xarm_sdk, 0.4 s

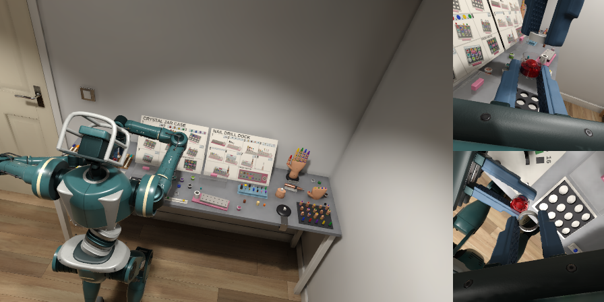R 375 48 236, 0 11 -99, 85 -52 -6, 24. L 375 67 188, 25 -97 0, -97 -25 1, 23. Base. Camera -845 -467 1369, 78 -3 -63, 9 -98 16
right.set_servo_cartesian([374.8, 48.1, 235.9, -176.7, -5.3, 58.4])
right.set_gripper_position(188)
left.set_servo_cartesian([374.6, 66.6, 187.6, 73.3, -89.2, 31.3])
left.set_gripper_position(174)
base.move(0.0, 0.0, 0.0)

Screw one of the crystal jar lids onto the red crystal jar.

right.set_servo_cartesian([374.5, 67.6, 232.9, -176.6, -6.2, 59.7])
right.set_gripper_position(3)
left.set_servo_cartesian([374.5, 66.4, 187.7, 79.1, -89.2, 25.6])
left.set_gripper_position(1)
base.move(-0.2, -0.2, 0.0)
